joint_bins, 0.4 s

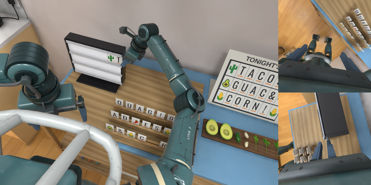R joints 85 38 -60 62 89 -90 -35, 625 -245 235, 23 38 -89, 85 -52 -1, 16. L joints 131 15 -83 101 -48 98 -89, 289 -7 379, 0 0 -100, 0 -100 0, 110. Torso joints 419. Base. Camera 15 -125 832, 57 -19 -80, -24 -97 7

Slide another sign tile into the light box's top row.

126 135 130 136 129 127 129 38 128 128 128 128 128 128 128 255 128 128 128 128
